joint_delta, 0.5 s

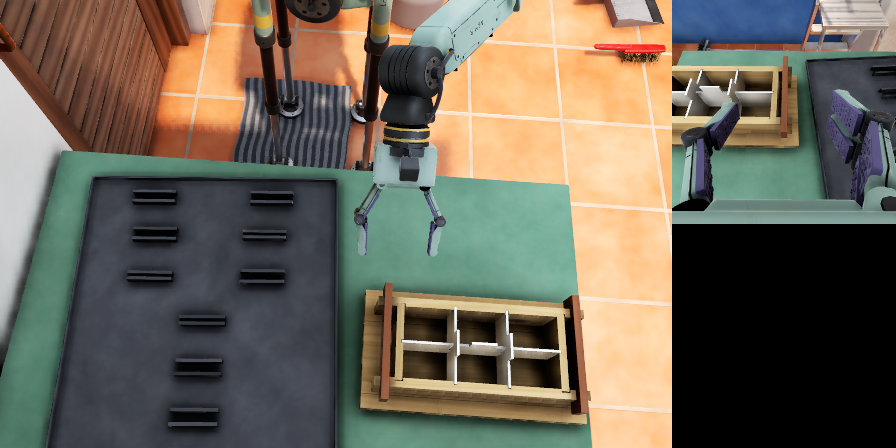R joints -86 109 66 113 94 61 -40, 780 163 229, 79 1 -62, 1 -100 -1, 90. Torso joints 595. Base. Camera 1089 78 1048, -38 -1 -93, -7 100 2

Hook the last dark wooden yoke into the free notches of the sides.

done
